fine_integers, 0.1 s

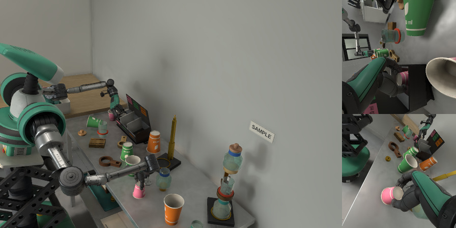R 425 -466 809, 0 0 -100, 26 97 0, 39, tips 15 18 124, 23 72 125, 6 73 125, -9 41 64, -22 39 58. L 657 167 830, 55 -41 -73, 74 64 19, 37, tips 15 -19 125, 24 -71 125, 6 -72 125, -10 -40 63, -21 -40 57. Base. Camera -205 -1459 1795, 55 70 -45, 81 -57 10
42537,-46633,80853,-4110,-31122,-71,3918,1514,1798,12403,2335,7164,12493,625,7269,12523,-949,4072,6406,-2160,3910,5780,65654,16653,82982,10802,21365,-1711,3747,1494,-1901,12477,2396,-7119,12544,640,-7175,12545,-994,-4045,6273,-2101,-3986,5674,0,0,0

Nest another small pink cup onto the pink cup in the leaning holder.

42547,-46639,80855,-4109,-31122,-68,2376,1515,2103,12399,2364,7048,12524,627,7096,12564,-950,4088,6381,-2145,3906,5765,65726,16644,82928,10795,21355,-1701,3414,1488,-2165,12454,2384,-7003,12529,638,-7018,12504,-1001,-4058,6296,-2067,-3991,5675,0,8,1
